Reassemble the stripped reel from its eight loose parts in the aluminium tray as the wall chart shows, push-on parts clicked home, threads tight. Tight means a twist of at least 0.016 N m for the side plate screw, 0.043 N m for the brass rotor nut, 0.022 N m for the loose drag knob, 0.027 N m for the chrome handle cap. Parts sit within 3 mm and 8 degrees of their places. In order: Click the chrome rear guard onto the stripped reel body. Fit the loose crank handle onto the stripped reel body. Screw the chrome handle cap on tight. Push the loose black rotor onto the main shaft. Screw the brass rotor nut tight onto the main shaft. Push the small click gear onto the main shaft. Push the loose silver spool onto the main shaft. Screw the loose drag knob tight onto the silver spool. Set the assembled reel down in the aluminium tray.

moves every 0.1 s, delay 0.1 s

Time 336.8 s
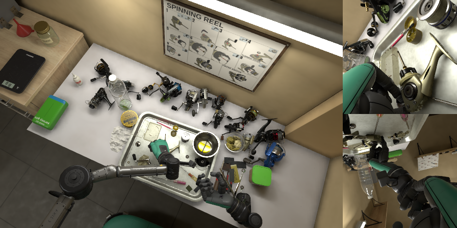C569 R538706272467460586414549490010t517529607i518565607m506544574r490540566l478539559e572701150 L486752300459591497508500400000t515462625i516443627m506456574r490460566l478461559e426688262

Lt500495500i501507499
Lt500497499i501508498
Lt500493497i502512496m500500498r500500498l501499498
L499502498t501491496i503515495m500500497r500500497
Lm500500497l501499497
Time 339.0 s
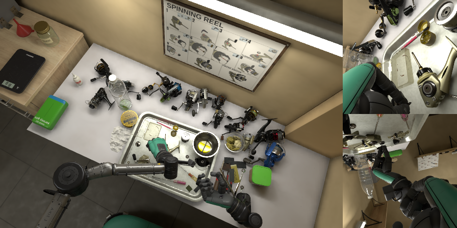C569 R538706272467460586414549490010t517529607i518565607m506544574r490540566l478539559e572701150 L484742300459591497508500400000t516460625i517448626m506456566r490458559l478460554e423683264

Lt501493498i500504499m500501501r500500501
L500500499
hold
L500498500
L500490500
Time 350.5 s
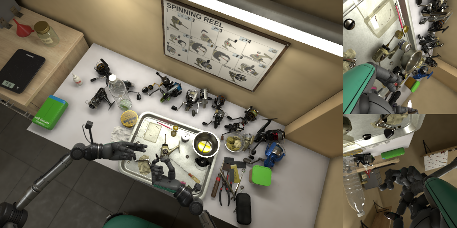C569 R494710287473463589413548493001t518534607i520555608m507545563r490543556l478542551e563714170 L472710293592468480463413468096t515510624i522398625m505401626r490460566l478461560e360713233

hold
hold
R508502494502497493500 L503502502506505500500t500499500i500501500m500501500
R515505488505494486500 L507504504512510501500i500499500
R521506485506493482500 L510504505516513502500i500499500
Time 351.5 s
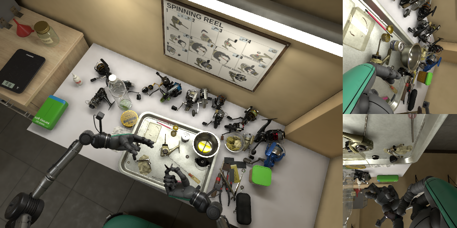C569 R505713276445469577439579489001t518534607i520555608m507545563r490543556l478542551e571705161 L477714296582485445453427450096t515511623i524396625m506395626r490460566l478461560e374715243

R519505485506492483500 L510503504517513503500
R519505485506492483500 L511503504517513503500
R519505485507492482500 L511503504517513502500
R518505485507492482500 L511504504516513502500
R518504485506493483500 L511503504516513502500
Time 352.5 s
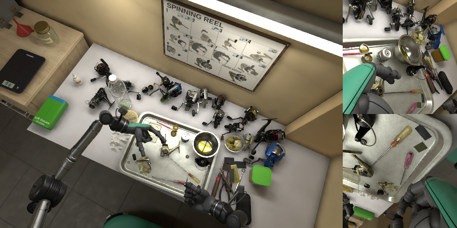C569 R518718264420489560483598495001t518534607i520555608m507545563r490543556l478542551e576693153 L486720299549531418432455442096t515511623i524396625m506395626r490460566l478461560e396706257

L511503502517513502500
L511503502517512502500
L511504502517512503500
L511503502517513503500
L511503502517513502500
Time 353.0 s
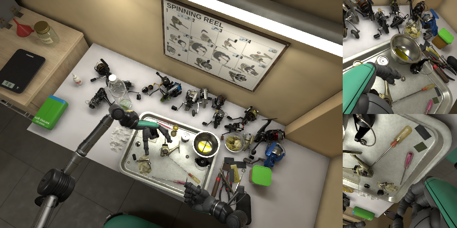C569 R518718264421489560483598495001t518534607i519555608m507545563r490543556l478542551e576693153 L491723301528556422421468448096t515511623i524396625m506395626r490460566l478461560e405700261

L511503501517513502500
L510504501517513502500
L510504501517513502500
L511503501516513502500
L511503501516512502500
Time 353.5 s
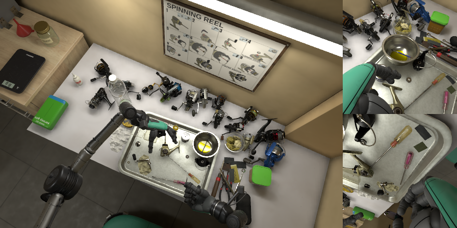C569 R518718264421489560483598495001t518534607i519555608m507545563r490543556l478542551e576693153 L496726302510577437411478460096t515511623i524396625m506395626r490460566l478461560e413695263

L511503501517512502500
L510505501517513502500
L510504500517513502500
L510505500517513502500e506493501
L510504500517513502500
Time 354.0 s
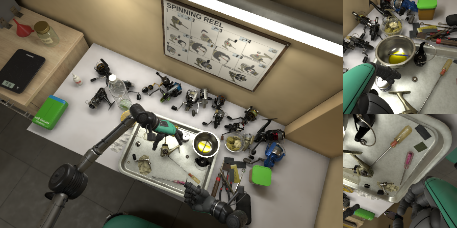C569 R518718264421489560483598495001t518534607i519555608m507545563r490543556l478542551e576693153 L500729303495592461404484476096t515511623i524396625m506395626r490460566l478461560e418691263

L510504500516513502500
L509506499516513502500
L507507500516512502500
L505511500511508501500
L503514501
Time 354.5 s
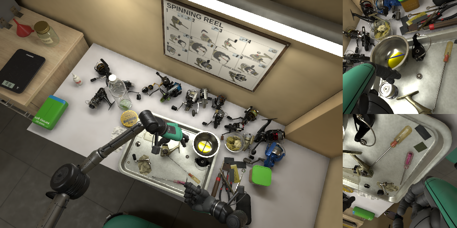C569 R518718264420489560482598495001t518534607i519555608m507545563r490543556l478542551e576693153 L504732304486598488401485492096t515511623i524396625m506395626r490460566l478461560e420691263

L501517500
L500517500
Rt501507496i500495498 L500511500
L500503500
hold
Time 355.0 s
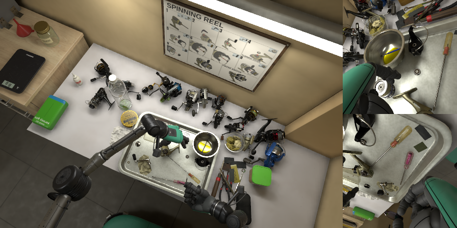C569 R518718264421489560483598495001t518534607i519555609m507545563r490543556l478542551e576693153 L504739305486598488401485492096t515511623i524396625m506395626r490460566l478461560e420693262

hold
hold
L497507499t500502500i500498500m500498500
L495514499
L494518499
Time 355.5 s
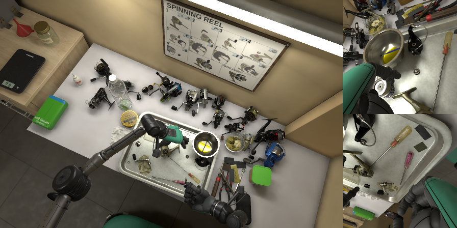C569 R518718264421489560483598495001t519534606i518555609m507545563r490543556l478542551e576693153 L503741304486598488401485492096t515512623i524395625m506394626r490460566l478461560e419695262

L494517499500500499500
L495516498
L496514498
L498512499
L498512499
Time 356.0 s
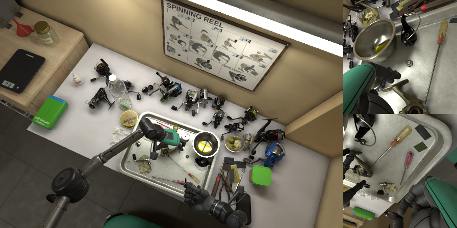C569 R518718264420489560483598495001t519534606i518555609m507545563r490543556l478542551e576693153 L501749304487598488401486492096t515512623i524395625m506394626r490460566l478461560e417698260

hold
Ri502494496 L500503499
hold
Lm501500500
Rt499505498i500494496
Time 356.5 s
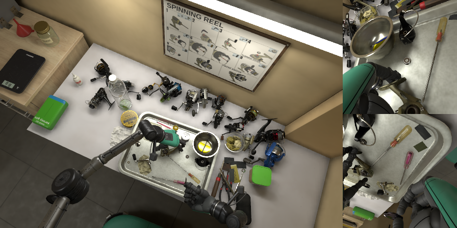C569 R518718264420489560483598495001t519534606i520555609m507545563r490543556l478542551e576693153 L501750303488599488401487492096t515512623i524395625m506394625r490460566l478461560e417699260

Lt500495502i500502501m501501500
Lt500490502i500505501m500505500
Lt500493501
Lt500495500i500504500m500506500
Li500498500m500507501
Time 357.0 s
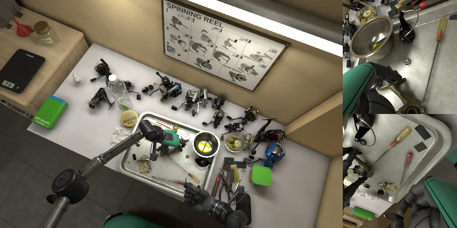C569 R518718264421489560482598495001t517534607i519555609m507545563r490543556l478542551e576693153 L502750303488599488401487492092t515505624i524400626m506397625r490460566l478461560e417699260

Lt500503500m500507501
Lt500501501i500501500m500503501
Lt500484504i499511502m500510501r500500498l501500499
Lt500466502i499519502m500518500r500500497l501500497
Lt501456500i499520501m500522499
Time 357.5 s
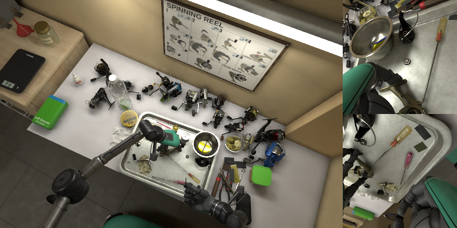C569 R518718264421489560483598495001t517534607i519555609m507545563r490543556l478542551e576693153 L502750303488599488401487492085t515503626i523403627m506402625r490460564l479461558e417699260

Li499520501r500500497l501500497
Li499521501m499522499r500500497l501499497
Lt502461499
Lr500500497l500500498
Ll500500498
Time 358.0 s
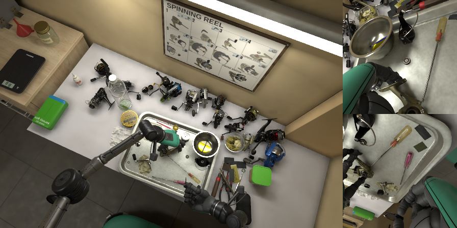C569 R518718264420489560483598495001t517534607i519555609m507545563r490543556l478542551e576693153 L501750303488599488401487493082t515500626i523404627m506402625r490460560l479460554e417699260

Lr500499497l500500498
hold
Rt501506497
Lr499499499l500499499
hold
hold
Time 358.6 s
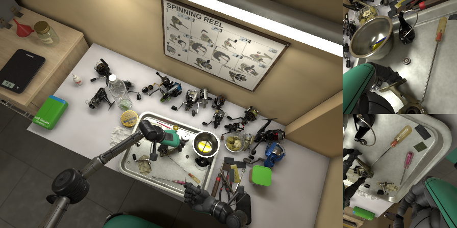C569 R518718264420489560483598495001t518534607i519555609m507545563r490543556l478542551e576693153 L501750303488599488401487493082t516500626i523404626m506402625r490459557l479460552e417699260

L499494500t501461499r500499499l500499499
L499487500
L499480500
L498479499500499500500
L495480499499492499500e486495505
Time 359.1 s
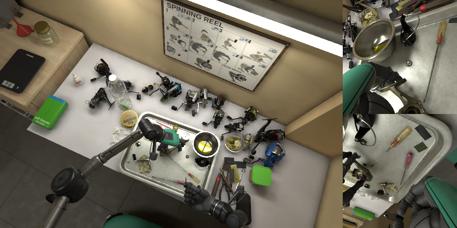C569 R518718264420489560482598495001t518534607i519555609m507545563r490543556l478542551e576693153 L501746303487599488401486492082t516500626i523404626m506402625r490458556l478459551e416698261

L493481499499485498500
L491482498499481497500
L491482498500481496500
L490482497499481497500
L490482497499481497500
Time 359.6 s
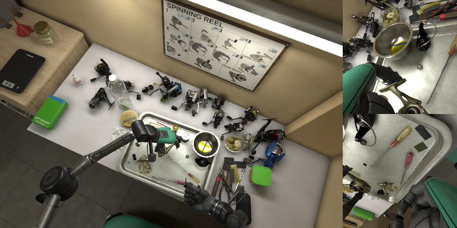C569 R518718264420489560483598495001t518534607i519555609m507545563r490543556l478542551e576693153 L498737302496599486406491467082t516500626i523404626m506402625r490458556l478459551e404698262

L490482497499480497500
L489483498500480496500
L490482498500481496500
L490483497499481497500
L490482496499481497500
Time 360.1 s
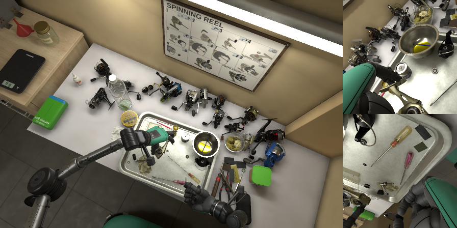C569 R518718264420489560483598495001t518534607i519555609m507545563r490543556l478542551e576693153 L493728301507599485422496437082t516500626i523404626m506402625r490458556l478459551e394699261

L490482496499481497500
L490482496499481497500
L490484497499482497500
L494490498500488498500t500462499r500499500
L498496499
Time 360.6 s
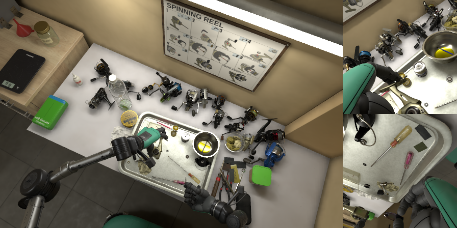C569 R518718264420489560483598495001t518534607i519555609m507545563r490543556l478542551e576693153 L489720299518598488447500416082t516500626i523404626m506402625r490458556l478459551e390699260

L500499500
hold
hold
R490500511501501500500 L499499500499495501500
R480500522503503499500 L497498500499489501500
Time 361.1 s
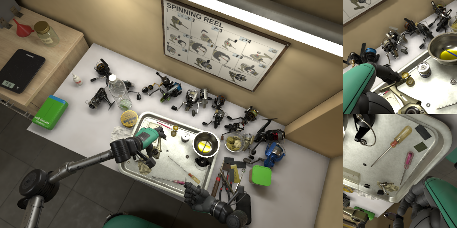C569 R518718264421489560483598495001t518534607i519555609m507545563r490543556l478542551e576694154 L488719300518598489448500414082t515500626i523404626m506402625r490457556l478459551e390699260

R474500529503504499500 L496498501500486502500
R475500529503505499500 L496499502500487502500e503497502
R475500527503505500500 L498499500500492501500
R476500524504504500500
R477500521 L500499499
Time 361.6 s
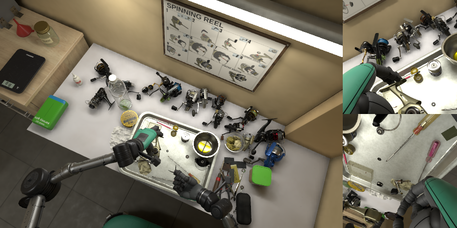C569 R506719278425486564483599502001t518534607i519555609m507545563r490543556l478542551e571702167 L487719300517598492465498406082t515500626i523404626m506402625r490457556l478459551e391698261

R478501517
R479500515
R481500512 L500499500
R488499507
Re500497504
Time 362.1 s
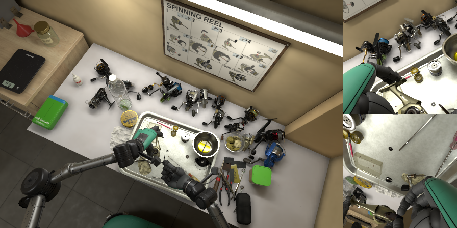C569 R496719286425485565483598504001t518534607i519555609m507545563r490543556l478542551e567706177 L487719300517598492465498406082t515500626i523404626m506402625r490457556l478459551e391698261

hold
hold
hold
R498500502496500495500
R496499505493500490500
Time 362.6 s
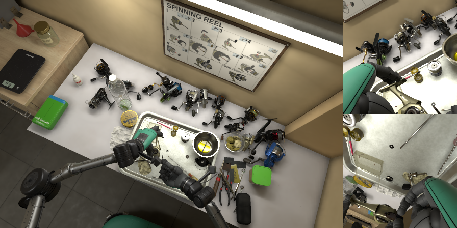C569 R496719286426485565483599503001t518534607i519555609m507545563r490543556l478542551e567704178 L487719300517598492465498406082t515500626i523404626m506402625r490457556l478459551e391698260

R495498506494501492500
R497500504
R498500502499500499500
R498500502
Lt502463499i499522501
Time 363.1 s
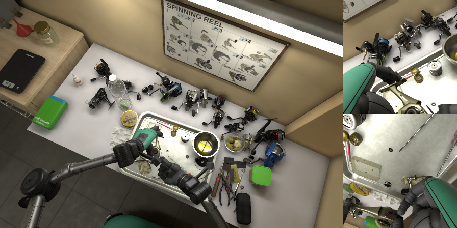C569 R494719289425497566492600496001t518534607i519555609m507545563r490543556l478542551e567702182 L487719300517598492465498406082t515500626i523404626m506402625r490457556l478459551e391698260

hold
hold
hold
hold
R501499499
hold
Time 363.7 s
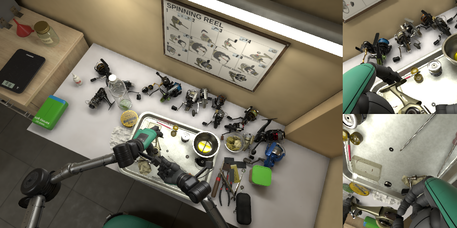C569 R494719289425497566492600496001t518534607i519555609m507545563r490543556l478542551e566703183 L487719300517598492465498406082t515501626i523404627m506403625r490457556l478459551e391698260

R501500499
R500502499
R500503499
R500503499
hold
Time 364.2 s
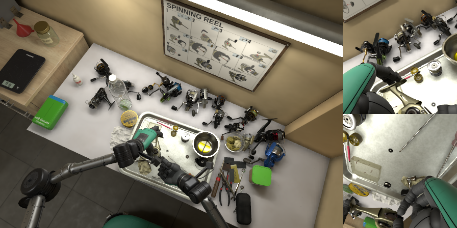C569 R494720289425497566492600496001t518534607i519555609m507545563r490543556l478542551e567703182 L487719300517598492465498406082t515501626i523405627m506403625r490457556l478459551e391698260

hold
hold
Rt500503498i501497498
Rt501500500i500499500
Rt500499500i500501500
Rt500498500i500502500
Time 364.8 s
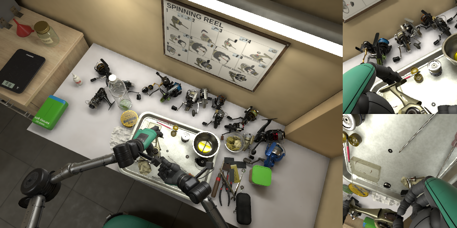C569 R494720289425497566492600496001t518533607i519555609m507545563r490543556l478542551e567703182 L487719300517598492465498406082t515501626i523405627m506403625r490457556l478459551e391698260

Rt500497500i500503500
R500500500t500497500i500504500
Rt500497500i499507500m500499504r500499504l501498502
Rt500500499i499505499m500499506l500499503
Rm500500506r500498507l501498505
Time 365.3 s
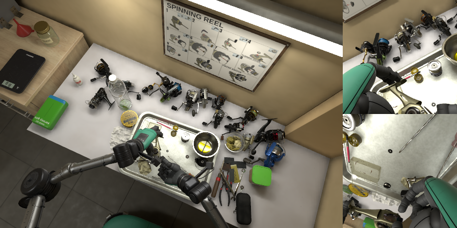C569 R494721289425497566492600496009t518529607i518562608m507544566r490542559l478541553e566703182 L487719300517598492465498406082t515501626i523404627m506403625r490457556l478459551e391698260

Rm500500506l500499503
Rm500500505r500501503
Rm500499504r500500502l500500502
Rm500500502r500500502
hold
R501500499r500499501l500500502
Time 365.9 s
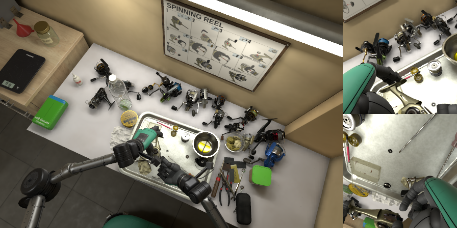C569 R494721289425497566492600496008t518531606i518563608m507544574r490541565l478540558e566703182 L487719300517598492465498406082t515501626i523404627m506403625r490457556l478459551e391698260

R503500497r500499501
R504500496
R504499495l501499501
R507498493
R513496489
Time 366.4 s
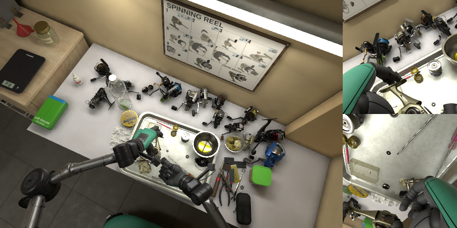C569 R496721287425497566492600496008t518531606i518563608m507544574r490540566l479539560e568702180 L487719300517598492465498406082t515501626i523404627m506403625r490457556l478459551e391698260

R518494485
R519493483
R514495486
R507497493
hold
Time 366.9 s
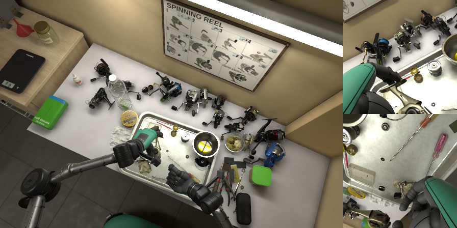C569 R503718280425497566493600496008t518531606i518563608m507544574r490540566l479539560e572699172 L487719300517598492465498406082t515501626i523404627m506403625r490457556l478459551e391698260

hold
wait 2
Rt500497505i499504506
Rt500486514i497517515
Rt501471518i497532516
Rt500464512i499536509
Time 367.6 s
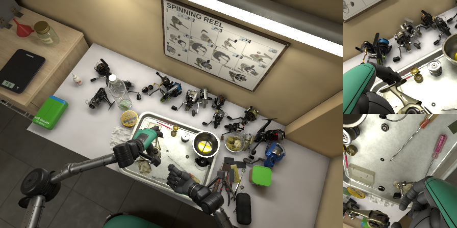C569 R503718280425497566493600496022t518522616i515575620m507544574r490540566l479539560e572699172 L487719300517598492465498406082t515501626i523404627m506403625r490457556l478459551e391698260

Rt499472503 Lt500463499
Rt497485498i501511498
Rt497494498
Ri500501500
Rt499499500
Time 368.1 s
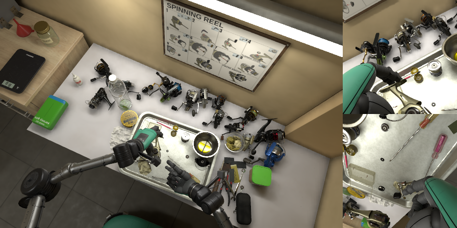C569 R503718280425497566493600496071t516488623i515606623m507544574r490540566l479539560e572699172 L487719300517598492465498406082t515501626i523405627m506403625r490457556l478459551e391698260

R501500499501500498500t500509501i500489502 L500501500
R503502497503499492500t500515502i500483502 L501507499500502501500
R505503494505498486500t500516501i500484501 L503512499501503501500
R505504493506498482500t500513500i500488500 L503515498502504501500
R505504493506498481500t500511500i500488500 L503515498502504501500
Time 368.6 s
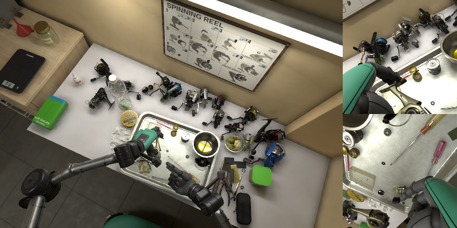C569 R505719279424504565506600501048t515503625i515589625m507544574r490540566l479539560e573697171 L488722300516598492463499407082t515501626i523405627m506403625r490457556l478459551e391700260

R505503493506498481500t500512500i500488500 L503516499501504501500
R504504492506498482500t500512500i500488500 L503515499501503501500
R505504493506498482500t500510500i500488500 L503516499502503501500
R504504493506498482500t500509500i500488500 L503515498502504501500
R504504493506498481500t499509500i500488500 L503515498502504501500
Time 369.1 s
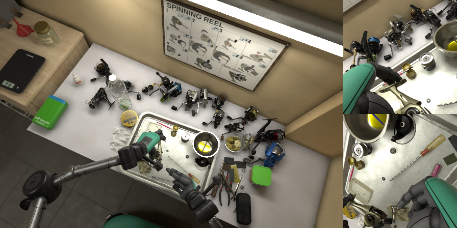C569 R507722275425522563537592512022t515520625i515570626m507544574r490540566l479539560e575694169 L489731299514599494457500410082t515501626i523405627m506403626r490457556l478459551e391703258

R504504492506498481500t500510500i500494500 L503515499502504501500t502463500
R504505492506498482500t500505500i500498500e502496498 L503516499501503501500
R504505493507498482500t501504499i501494499r500500499l500500499e502496498 L503515499501503501500
R504504493507498482500t500502500i500498500r500501500l500501500 L503515499502504502500
R504504493506498482500t500501500l500501500 L503515498502504502500
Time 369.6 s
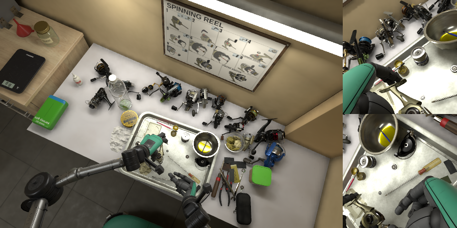C569 R510725272433538564564574523007t515530624i516559625m507544574r490540565l479539559e575693168 L491739299511599495451502413082t515501626i523405627m506403626r490457556l478459551e392705257

R504504492506498481500t500506499i500496499m500500499r500500499l500500499 L503514498501504501500
R504505492506498481500t500503500i500501500m500500501r500500501l500499500 L502512499502503501500
R504504492506498482500 L502510499503502503500
R503505493506498482500r500500501 L502508499503501504500
R504505493507498482500 L502506499503500504500
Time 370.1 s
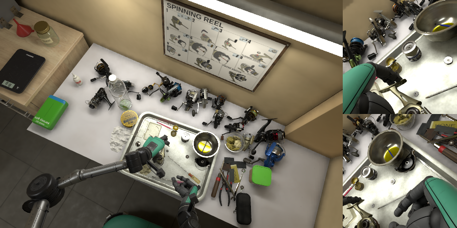C569 R512728268445552566582547532003t515533624i516559625m507544575r490540566l478539559e575694167 L492746298507600499446503416082t515501626i523405627m506403626r490457556l478459551e393706256

R503506493507498482500 L501505499503500504500
R502505494506499482500 L500504499502500503500
R500505495506499482500 L500502500
R497506498506498481500e495508509 L500502500
R495507501506498483500 L500502499
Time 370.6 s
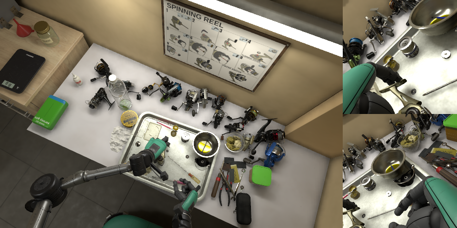C569 R514731265461560570591515538004t515533624i516560625m507544575r490540566l478539559e573698168 L492748299503600502446503416082t515501626i523405627m506403626r490457556l478459551e395707256

R493506504
R491507506501500497500
R489508509
R486508512
R485508514
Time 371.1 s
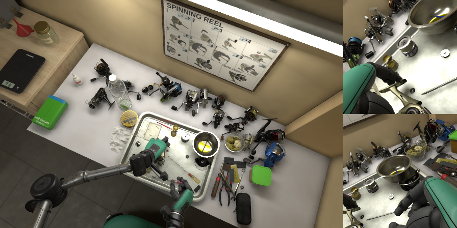C569 R510735268467562572592503540004t515533624i516560625m507544575r490540566l478539559e569703175 L492749298503600502446503416082t515501626i523405627m506403626r490457556l478459551e395707256

R483507515
R483508516e486510520
R482508516e486509520
R483508516e485508519
R484507513e487508515
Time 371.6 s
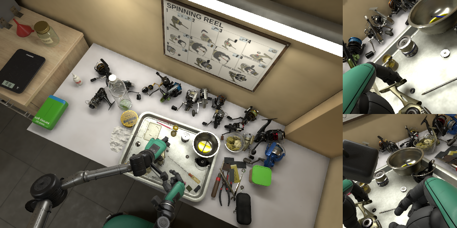C569 R502740276467562572592503540004t515533624i516560625m507544575r490540566l478539559e561709184 L492749298503600502446503416082t515501626i523405627m506403626r490457556l478459551e395707256

R491503508
hold
hold
hold
R499502503 L500500500e499497502
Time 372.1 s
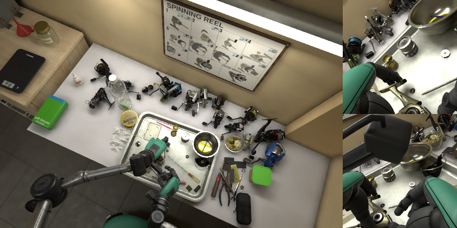C569 R499741279467562572592503540004t515533624i516560625m507544575r490540566l478539559e559710187 L492749298503600502446503416082t515501626i523405627m506403626r490457556l478459551e395707256

R497505508501501501500 L500501500
R496507510 L499501500
R497507510500502502500 L499502500
R497507509
R497506509500502501500 L500501499
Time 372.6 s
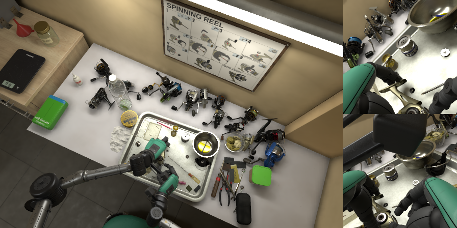C569 R498744283468561573593504538004t515533624i516560625m507544575r490540566l478539559e556712189 L492749299503600502446503416082t515501626i523405627m506403626r490457556l478459551e394707257

R498504506500501501500
hold
L500500500
hold
hold
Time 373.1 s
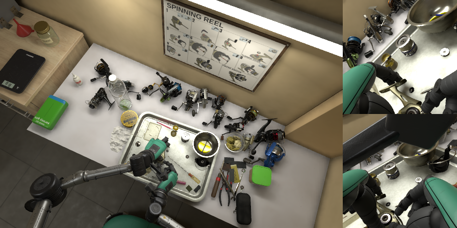C569 R497745286468560573593506537004t515533624i516560625m507544575r490540566l478539559e555713190 L492750298503600502446503416082t515501626i523405627m506403626r490457556l478459551e394707256

R499501499
L500501500
R499502500
R500502500 L500502499
R500502500
